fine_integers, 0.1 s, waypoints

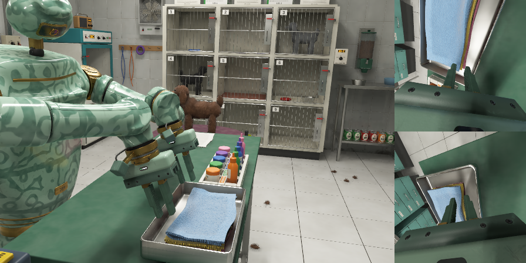R 552 -176 83, 35 2 -94, -93 -5 -35, 20. L 541 20 85, 34 0 -94, -94 -6 -34, 20. Base. Camera 794 -823 430, -25 94 -24, 96 27 3
55181,-17626,8318,-20696,19706,-3556,1957,54105,2013,8461,-20952,19712,-3711,1961,0,0,0

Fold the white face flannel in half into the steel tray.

53902,-18191,10004,-20821,19646,-3419,1957,52837,1536,10222,-21015,19599,-3709,1961,21,53,-5
